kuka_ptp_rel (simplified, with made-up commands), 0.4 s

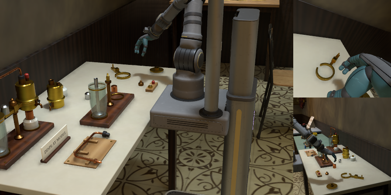R joints 102 18 48 116 35 23 -37, 374 -321 149, 25 27 -93, 71 -70 -1, 51, tips 13 8 104, 20 71 105, 6 71 105. Torso joints 519. Base. Camera -230 1491 733, 28 -87 -40, -96 -29 -3

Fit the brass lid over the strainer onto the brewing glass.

PTP_REL {A1 -13.93, A2 6.10, A3 -19.60, A4 -7.22, A5 -8.20, A6 -7.51, A7 15.99}
GRIP(50.8)
